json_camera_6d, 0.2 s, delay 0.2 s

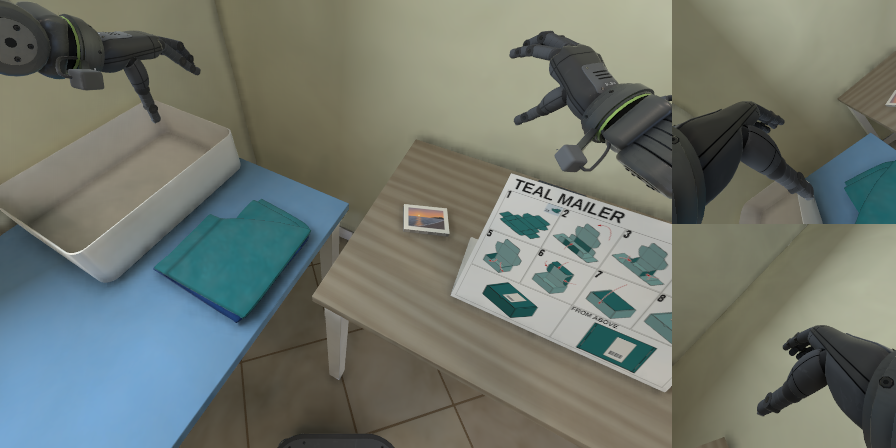R 262 -195 447, -25 -21 95, -17 -95 -25, 77, tips 13 -6 105, 18 84 105, 4 84 105, -10 84 102, -23 83 88. L -250 -206 488, 17 35 92, -47 85 -23, 81, tips 13 12 103, 18 -87 105, 3 -91 104, -11 -91 102, -23 -89 85. Base. Head 0 52. Camera 1485, 0 -61 -79
{"right": {"position": [0.262, -0.195, 0.447], "rotation": [-0.955, 0.221, -0.199, -0.168, -0.953, -0.251], "gripper": 0.077, "thumb": [0.013, -0.006, 0.105], "index": [0.018, 0.084, 0.105], "middle": [0.004, 0.084, 0.105], "ring": [-0.010, 0.084, 0.102], "little": [-0.023, 0.083, 0.088]}, "left": {"position": [-0.250, -0.206, 0.488], "rotation": [0.865, 0.395, -0.310, -0.472, 0.851, -0.232], "gripper": 0.081, "thumb": [0.013, 0.012, 0.103], "index": [0.018, -0.087, 0.105], "middle": [0.003, -0.091, 0.104], "ring": [-0.011, -0.091, 0.102], "little": [-0.023, -0.089, 0.085]}, "base": [0.000, 0.000, 0.000], "head": [0.000, 0.906]}

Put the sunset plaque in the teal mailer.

{"right": {"position": [0.258, -0.186, 0.471], "rotation": [-0.962, 0.195, -0.189, -0.159, -0.968, -0.192], "gripper": 0.081, "thumb": [0.013, -0.011, 0.103], "index": [0.018, 0.089, 0.104], "middle": [0.004, 0.090, 0.104], "ring": [-0.010, 0.090, 0.101], "little": [-0.023, 0.086, 0.087]}, "left": {"position": [-0.250, -0.206, 0.488], "rotation": [0.865, 0.395, -0.310, -0.471, 0.851, -0.231], "gripper": 0.081, "thumb": [0.013, 0.012, 0.103], "index": [0.018, -0.091, 0.103], "middle": [0.003, -0.092, 0.105], "ring": [-0.011, -0.091, 0.102], "little": [-0.023, -0.089, 0.085]}, "base": [0.000, 0.000, 0.000], "head": [0.000, 0.906]}
